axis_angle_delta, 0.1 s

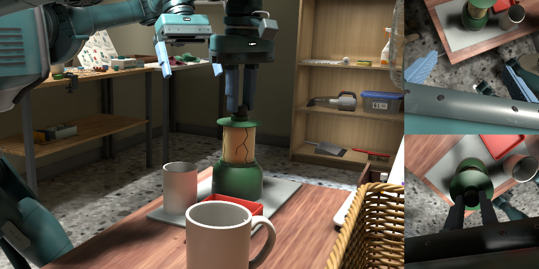R 530 13 179, 0 0 -100, -68 -74 0, 25. L 413 149 221, 32 -38 -87, -76 -65 0, 110. Camera 618 -770 318, -19 95 -24, 98 20 2

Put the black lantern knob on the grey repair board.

right position: 0.0 0.0 0.0; rotation: 0.00 0.00 1.00 30.8; gripper: 2.0
left position: 0.0 0.0 0.0
